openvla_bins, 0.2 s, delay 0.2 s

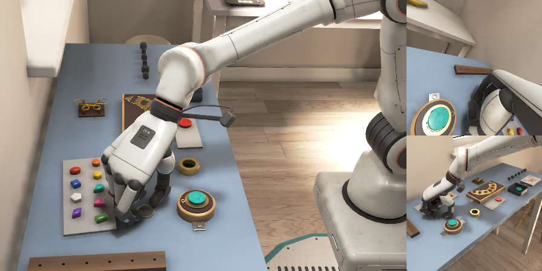R -115 150 961, -8 81 57, -60 42 -68, 13, tips 25 41 154, 25 89 156, 9 61 100, -14 57 89, -30 57 80. Base. Camera 684, 8 -81 -57

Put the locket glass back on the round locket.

128 127 127 128 128 128 0 128 128 128 128 128 128 128 128 125 127 129 126 128 129 126 128 128 128
